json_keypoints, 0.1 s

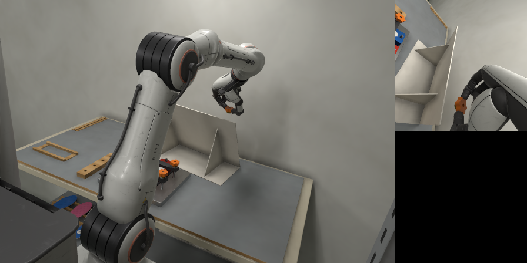R 754 32 306, 45 -19 -87, 45 89 4, 16, tips 24 40 154, 25 91 156, 9 64 89, -14 61 80, -31 59 72. Base. Camera -322 -315 683, 84 37 -39, 45 -89 11
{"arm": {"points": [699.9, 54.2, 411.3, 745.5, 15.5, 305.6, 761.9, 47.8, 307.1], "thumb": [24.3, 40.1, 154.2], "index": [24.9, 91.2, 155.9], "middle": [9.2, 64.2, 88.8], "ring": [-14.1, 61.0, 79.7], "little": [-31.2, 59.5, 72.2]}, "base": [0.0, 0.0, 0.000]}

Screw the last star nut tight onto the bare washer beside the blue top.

{"arm": {"points": [662.6, 91.4, 411.9, 711.9, 63.1, 305.7, 720.1, 82.4, 306.4], "thumb": [25.1, 46.5, 152.0], "index": [25.9, 84.7, 153.6], "middle": [9.2, 63.5, 89.0], "ring": [-14.5, 60.6, 79.8], "little": [-30.7, 59.5, 72.2]}, "base": [0.1, 0.0, 0.000]}
